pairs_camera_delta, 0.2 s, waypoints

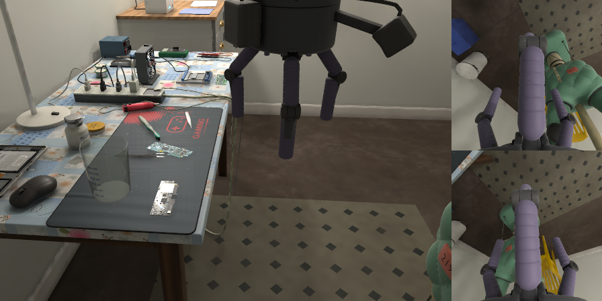R 148 -215 866, 1 86 50, 8 -50 86, 102. L 62 -23 397, 1 86 50, 8 -50 86, 102. Camera 528, 0 -87 -50

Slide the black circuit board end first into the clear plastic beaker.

R: position x=+1 y=+14 z=+9 rotation rx=+0.0 ry=+0.0 rz=+0.0 grip=+1 | L: position x=+0 y=+15 z=+9 rotation rx=-0.1 ry=-0.1 rz=+0.0
